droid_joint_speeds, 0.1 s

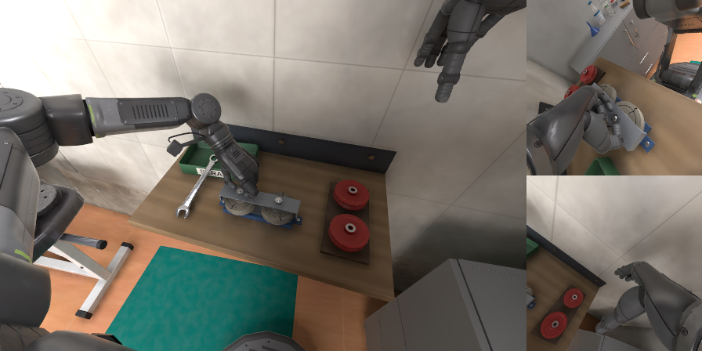R joints 116 37 -74 99 -99 100 -120, 473 -160 1264, 0 0 -100, 100 0 0, 96, tips 15 -12 123, 21 106 124, 4 106 125, -13 107 122, -28 104 102. L joints 96 46 -109 90 133 -65 -84, 431 156 945, 0 0 -100, 38 92 0, 16, tips 17 -25 106, 17 -68 108, 6 -44 74, -10 -40 66, -22 -39 59. Torso joints 321. Base. Head 14 46. Camera 81 -1 1415, 66 18 -73, 24 -97 -2

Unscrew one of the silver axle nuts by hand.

[0.01, 0.00, 0.00, 0.00, 0.01, 0.01, 0.00, 0.00, 0.000, 0.000, 0.000, 0.000, 0.000, 0.000, 0.000, 0.000, 0.000, 0.000, 0.000, 0.000, 0.000, 0.000, 0.000, -0.05, -0.66, 0.03, -0.62, -0.14, -1.26, -1.63, 0.83, 0.000, 0.000, 0.000, 0.000, 0.000, 0.000, 0.000, 0.000, 0.000, 0.000, 0.000, 0.000, 0.000, 0.000, 0.000, -0.003, 0.000, 0.000, 0.00, 0.00, 0.00]
